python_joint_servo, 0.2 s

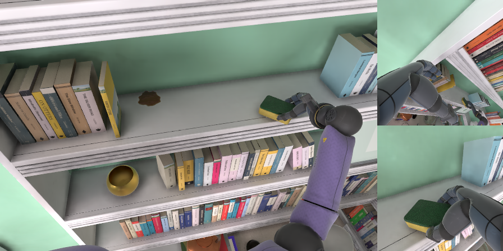R joints 33 68 18 63 -110 74 -150, 458 -708 1536, 53 47 -71, 66 -75 -1, 58, tips 17 4 105, 26 78 107, 7 78 107. L joints 84 34 -17 119 -94 87 -52, 356 114 1817, -2 -100 -9, -94 -1 33, 83, tips 17 11 104, 26 -92 107, 7 -92 107. Torso joints 738. Camera -11 -301 2058, 67 -15 -73, -24 -97 -1
right.servo_j([0.579, 1.190, 0.318, 1.092, -1.915, 1.291, -2.616])
right.gripper.move(0.058)
right.move_thumb(0.017, 0.004, 0.105)
right.move_index(0.026, 0.078, 0.107)
right.move_middle(0.007, 0.078, 0.107)
left.servo_j([1.472, 0.592, -0.300, 2.083, -1.642, 1.515, -0.915])
left.gripper.move(0.083)
left.move_thumb(0.017, 0.011, 0.104)
left.move_index(0.026, -0.092, 0.107)
left.move_middle(0.007, -0.092, 0.107)
torso.move(0.738)

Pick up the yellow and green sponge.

right.gripper.move(0.040)
right.move_thumb(0.017, 0.009, 0.105)
right.move_index(0.026, 0.073, 0.107)
right.move_middle(0.007, 0.073, 0.107)
